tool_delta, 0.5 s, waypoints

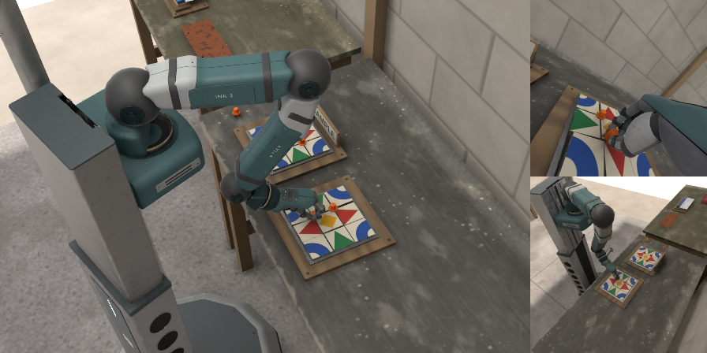R 21 1290 1002, 31 94 11, 95 -31 -6, 2, tips 13 39 123, 25 59 127, 7 52 124. Base. Camera 1340, -6 75 66, 100 7 0

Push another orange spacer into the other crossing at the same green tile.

R504498501500500498498t502507498i498491496m500499500 B500500500
